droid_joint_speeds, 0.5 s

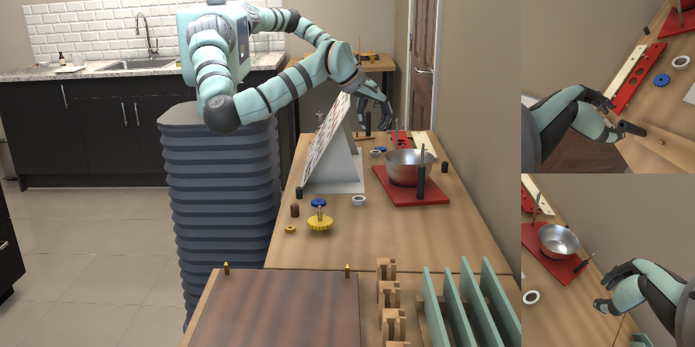R joints 14 59 0 114 84 -92 41, 447 -369 251, 1 0 -100, 98 19 1, 26, tips 13 20 104, 20 58 106, 5 58 106. L joints 53 75 -76 104 60 -39 57, 482 313 138, 0 0 -100, -96 27 0, 38, tips 12 -14 105, 20 -65 106, 5 -65 105. Torso joints 370. Base. Camera 353 -1566 605, -15 92 -36, 99 13 -7

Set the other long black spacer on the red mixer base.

[0.00, 0.00, 0.00, 0.00, 0.00, 0.00, 0.00, 0.68, 0.000, 0.000, 0.000, 0.000, 0.000, 0.000, 0.000, 0.000, 0.000, -0.07, -0.06, 0.00, -0.07, -0.10, 0.06, 0.00, 0.68, 0.000, -0.012, -0.002, 0.000, 0.014, -0.002, 0.000, 0.010, -0.001, 0.000, 0.000, 0.000, 0.000]
